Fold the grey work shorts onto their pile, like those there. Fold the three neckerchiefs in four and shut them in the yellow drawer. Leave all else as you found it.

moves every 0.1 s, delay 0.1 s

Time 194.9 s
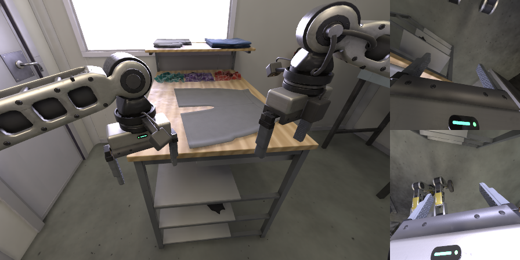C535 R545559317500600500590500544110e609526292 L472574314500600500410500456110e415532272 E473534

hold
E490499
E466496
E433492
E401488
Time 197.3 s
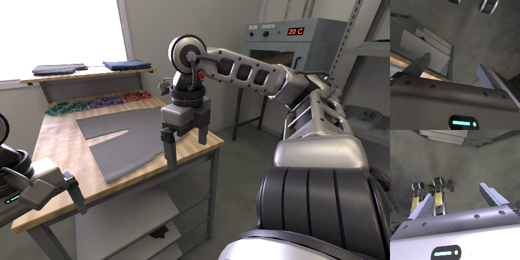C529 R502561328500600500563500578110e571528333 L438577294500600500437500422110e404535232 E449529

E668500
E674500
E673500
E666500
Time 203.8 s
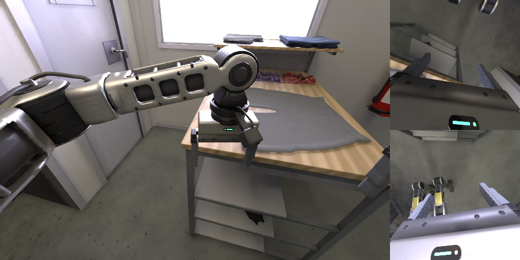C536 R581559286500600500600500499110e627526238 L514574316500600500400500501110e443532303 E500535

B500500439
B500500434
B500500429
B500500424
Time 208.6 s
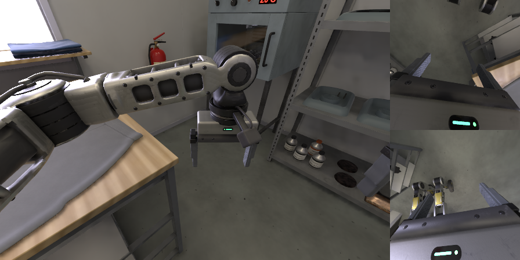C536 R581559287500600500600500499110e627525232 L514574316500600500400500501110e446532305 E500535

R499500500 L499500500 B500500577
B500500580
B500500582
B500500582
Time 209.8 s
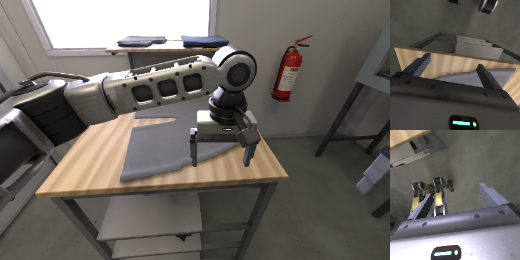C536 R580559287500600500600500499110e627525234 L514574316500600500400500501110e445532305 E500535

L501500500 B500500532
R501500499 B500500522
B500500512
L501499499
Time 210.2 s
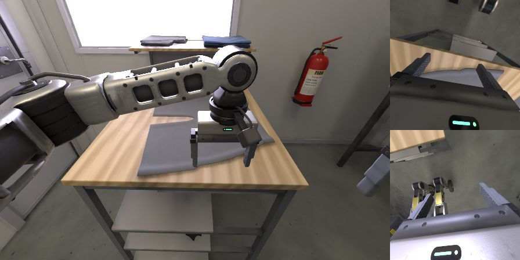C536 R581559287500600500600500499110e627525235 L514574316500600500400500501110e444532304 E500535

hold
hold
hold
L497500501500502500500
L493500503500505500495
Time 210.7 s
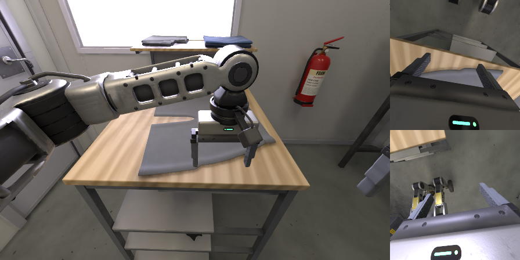C536 R581559287500600500600500499110e627525236 L514574316500600500400500501110e444532304 E500535

L488500505500508500500
L484501506500511500496
L481501508500514500500
L479501509500516500496
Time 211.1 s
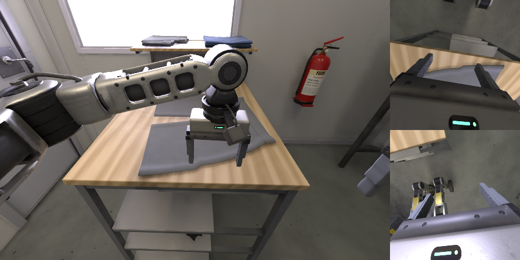C536 R581559287500600500600500499110e627525236 L509574318500600500401500512101e440532304 E500535

L479501509500516500500
L479501508500516500495
L479501508500516500500
L479502508500516500496
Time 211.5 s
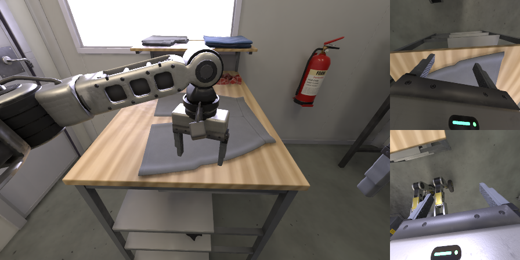C536 R581559287500600500600500499110e627525236 L501574322500600500406500535092e432533304 E500535

L479502508500516500500
L480502507500516500496
L480502506500516501500
L481503507500516501495
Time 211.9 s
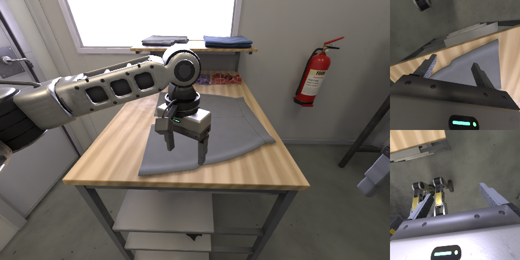C536 R581559287500600500600500499110e627525236 L491575325500600500419500559084e423535302 E500535

L481503507500515500500
L481503506500515500494
L481504506500516500500
L481505506500516500495
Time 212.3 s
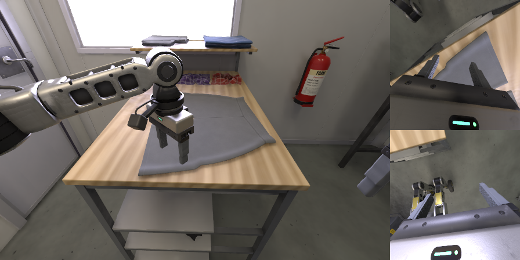C536 R581559287500600500600500499110e627525236 L482577328500600500435500576073e417536300 E500535

L482507506500516500500e485499494
L483508505500516500494e486499494
L483509505501516500500e489503495
L483511505500516500494
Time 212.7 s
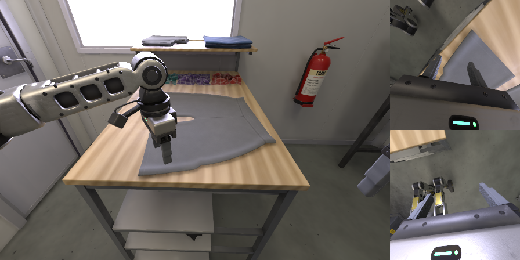C536 R581559287500600500600500499110e627525236 L476579330500600500452500588062e412536298 E500535

L483511505500516500500
L483512504500516501496
L485511504500514501500
L487510504500512500500
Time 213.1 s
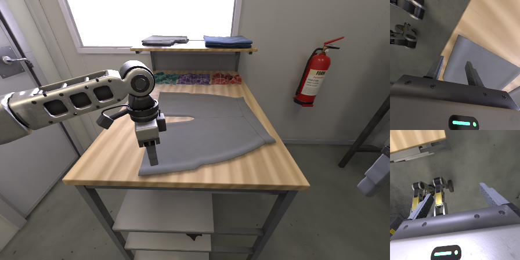C536 R581558287500600500600500499110e627525236 L468584332500600500474500597052e407538295 E500535

L491508502500509500500
L494506501500507500500
L497503501
L498501500500501500497
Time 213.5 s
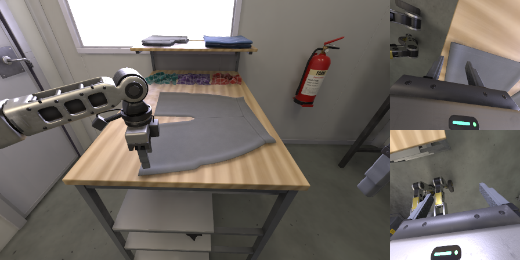C536 R581559287500600500600500499110e627525236 L464587334500600500489500599052e404540294 E500535

L500500500500500500497
hold
hold
hold
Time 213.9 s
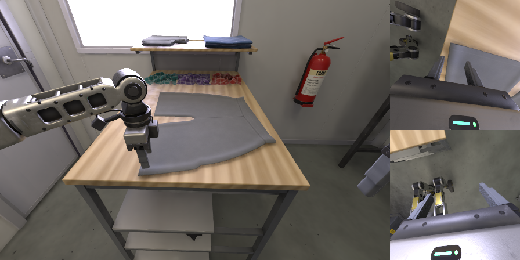C536 R581559287500600500600500499110e627525236 L464588334500600500490500599049e404540294 E500535

hold
R499500501500500501500
R496500503500500502500
R493501505500500503500
R490501507500501505500
R487501508501501507500
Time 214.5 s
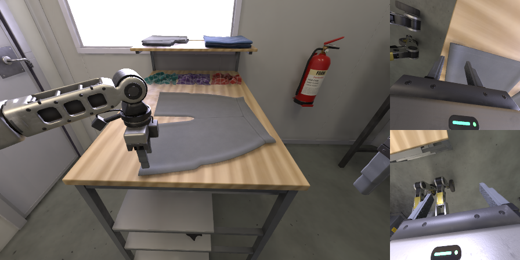C536 R579559288497600500600503499110e627524237 L464588334500600500490500599049e404540294 E500535

R483501510501501508500
R480501513501502510500
R478501515501503511500
R476500517501503513500
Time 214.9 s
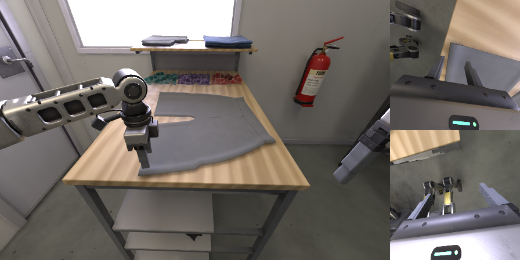C536 R571559293484599501599516496110e626521240 L464588334500600500490500599049e404540294 E500535

R472499520501504514500
R470499523501505515500
R468498525501506516500
R466497528501508518500
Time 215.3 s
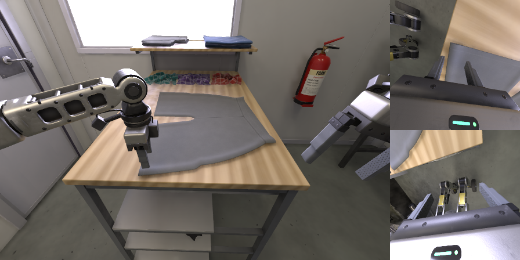C536 R561559301467594504594533492110e624518244 L464588334500600500490500599049e404540294 E500535

R465496531501509519500
R465494535502511519500
R465493539502513520500
R465493542501514522500e491498522
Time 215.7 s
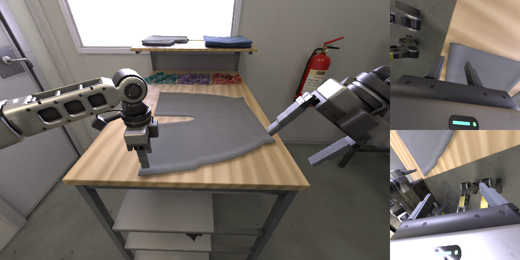C536 R546557314444582511580557481110e622516251 L464588334500600500490500599049e404540294 E500535

R466493544500516523500e489497523
R469492546498519523500
R472492548496522525500
R476491551493525527500e488507524
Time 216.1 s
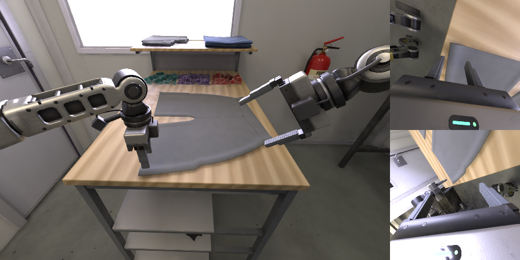C536 R532554333425561526552578465110e617515261 L464588334500600500490500599049e404540294 E500535

R483492552488529529500e488506522
R491493553483533532500e489509520
R502495552479535534500e491513517
R514497549477536534500
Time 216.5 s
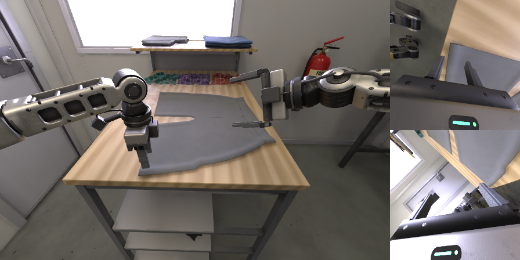C536 R524551355421534551497581441110e612518271 L464588334500600500490500599049e404540294 E500535

R524499545477536533500
R533501542477535533500e497511507
R541503539477535532500e498510505
R548506534477535530500e499508503
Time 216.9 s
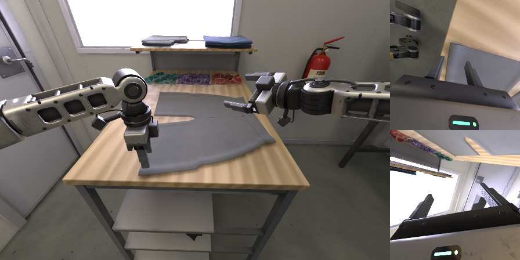C536 R533551374442522579432541439110e609523276 L464588334500600500490500599049e404540294 E500535

R551507528477535529500e499509503
R553510522478534528500e499508503
R552514514477533527500e499505502
R548516507477532527500e499505502
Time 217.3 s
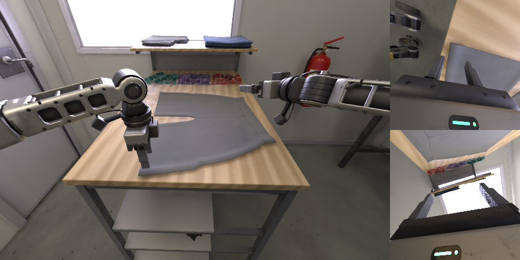C536 R558555387479535591403483484110e609527277 L464588334500600500490500599049e404540294 E500535

R542519499476530527500e499505502
R535521493475528527500e498504503
R526522487474526526500e497503503
R517522484473525526500e494504507
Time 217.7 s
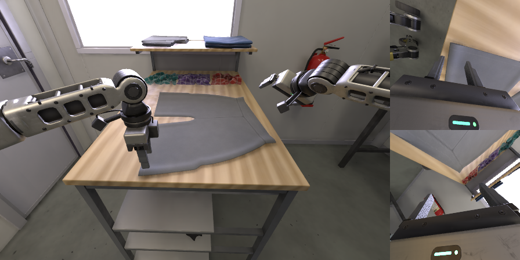C536 R573562387496559581418452531110e609528278 L464588334500600500490500599049e404540294 E500535

R508521482472524525500e490505511
R501520483472522521500
R497518487475519515500
R495514492479516509500
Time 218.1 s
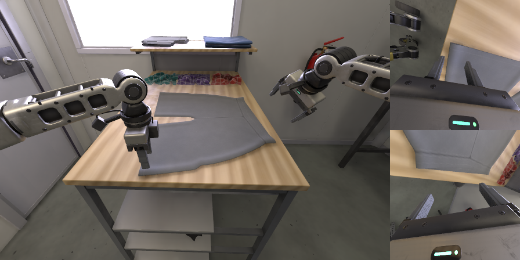C536 R578571380494585553455450575110e604530283 L464588334500600500490500599049e404540294 E500535

R495513495483514505500
R494511496485512502500e476504516
R495511495487511500500e477505516
R494510495488510499500e477504514
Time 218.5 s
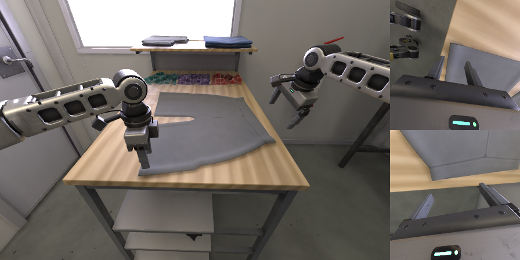C536 R575577377494595530478470593110e595530290 L464588334500600500490500599049e404540294 E500535

R494508494489510499500
R494507494490509499500
R494506494491508499500
R494505494492507499500
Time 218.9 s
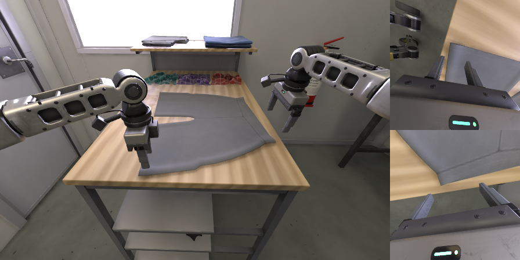C536 R573580374498599514492486599110e586531296 L464588334500600500490500599049e404540294 E500535

R495504494493505499500
R495503494495504500500
R496503495496504500500
R497502497497503500500
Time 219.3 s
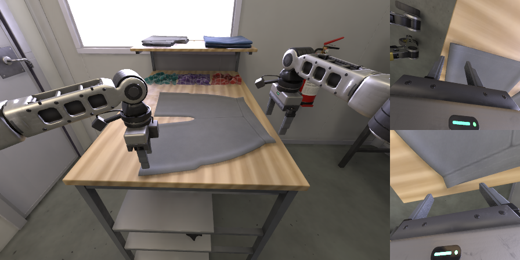C536 R570582372500600503500497600110e580532298 L464588334500600500490500599049e404540294 E500535

R498501498498502500500
hold
hold
hold
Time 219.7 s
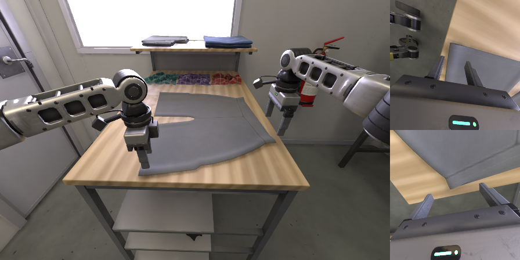C536 R569583371500600500504500600110e578532299 L464588334500600500490500599049e404540294 E500535

hold
R500504500500500500494 L499502500
R500508500500500500482 L499505500
R499512500 L499509500
R499514499500500500488 L499511500
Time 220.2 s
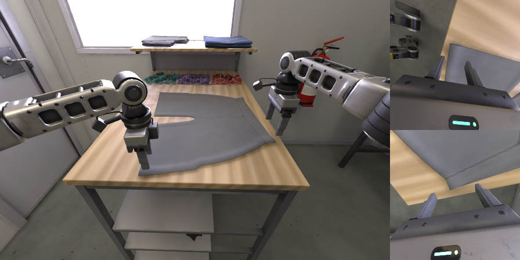C536 R569585371500600500504500600092e578533299 L464589334500600500490500599049e404541294 E500535

R499516499 L499512500
R500517499500500499488 L500511500
R500517500 L499511500
R500516500500500500488 L499511500501500500500
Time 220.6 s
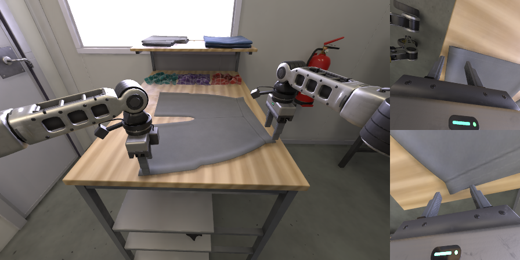C536 R569592370500600500504500600068e579536299 L463594334500600500490500599049e404543293 E500535

R499516499 L499512500
R499516499500500500494 L499511500
R500513499 L499509500
R500509500 L500507500
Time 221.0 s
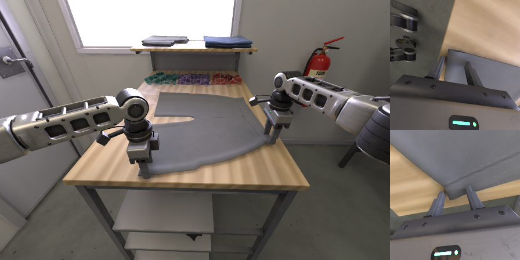C536 R569599370500600500504500600050e579540298 L463599334500600500490500599049e403545293 E500535

R500504500 L500504500
hold
R500503500
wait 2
R500505500 L500503500
R500506500 L500505500
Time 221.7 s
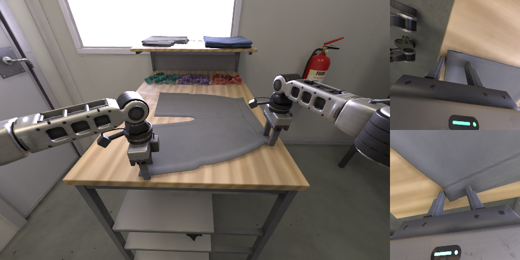C536 R569600370500600501504499600050e579541299 L463600334500600501490499599049e403546293 E500535

hold
hold
R500505499498499500492 L500504500499500500494
R500504499498499500490 L500503500499500500487
R500504499498500500490
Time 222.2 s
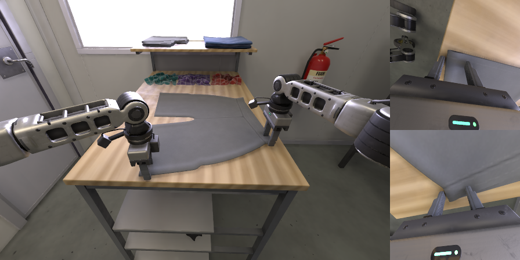C536 R569600370500600501503499600044e579541299 L463600334500600502490498599046e403546293 E500535

hold
hold
hold
R500505499499500500493 L500503499498500500490
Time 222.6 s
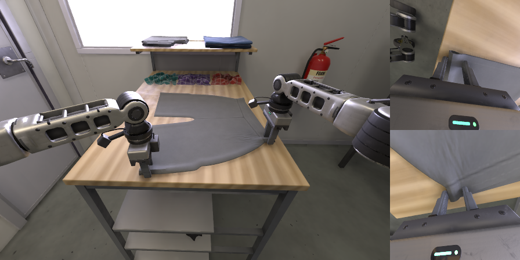C536 R569600370500600500503500600035e578541299 L463600334500600502490498599036e403546293 E500535

L500503499498500500490
hold
hold
R501504498499500499492 L500503498499500500494
hold
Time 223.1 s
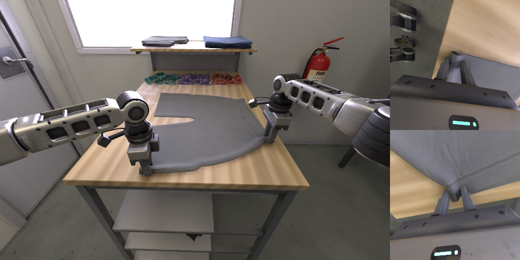C536 R569600371500600501503499600022e578541299 L463600334500600501490499599027e403546293 E500535

hold
hold
R501505499499500500492 L500503499499500501492
hold
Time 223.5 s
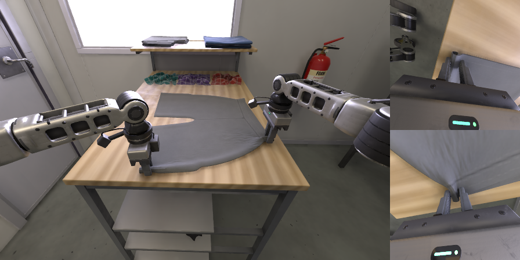C536 R569600370500600501503499600022e579541299 L463600334501600501489499599021e403546293 E500535

hold
hold
R501505499498500500492 L499503499499500500493
hold
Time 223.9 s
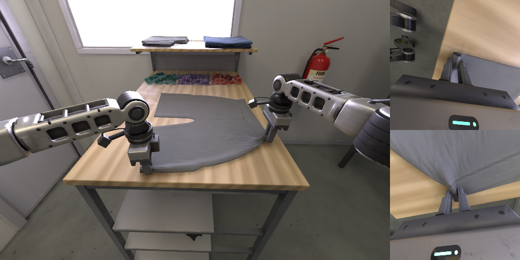C536 R569600370500600501503499600016e579541299 L463600334500600501489499599015e404546293 E500535

R500505499 L500504499
hold
R501505499500500499495 L500504499499500500494
hold
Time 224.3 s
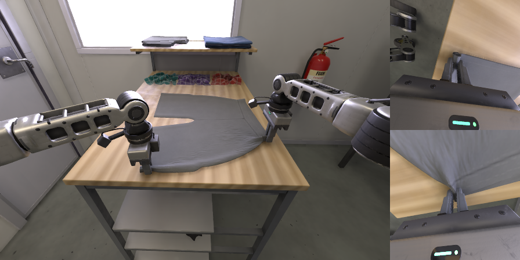C536 R569600370500600500503500600010e578541299 L463600334500600501489499599012e403546293 E500535

R501505499499500500500
hold
hold
hold
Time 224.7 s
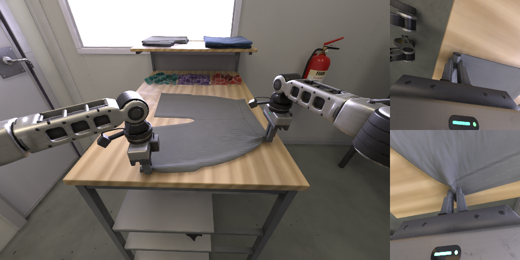C536 R569600370500600500503500600009e578541299 L463600334501600501489499599012e403546293 E500535

R500502498 L499501498
R500499496 L499497496
R500495493 L499492493
R500490491 L499488491
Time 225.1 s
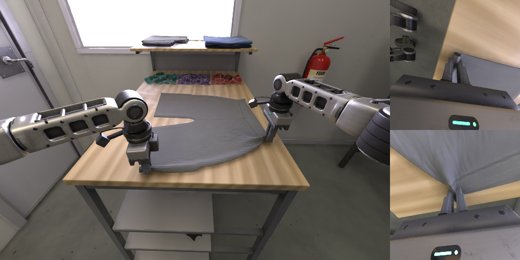C536 R569599369500600500503500600008e579540298 L463599333500600501489499599010e403546292 E500535

R500487489 L499485489
R499488488 L498486487
R499491486 L498488486
R498494484 L498491485e493493496
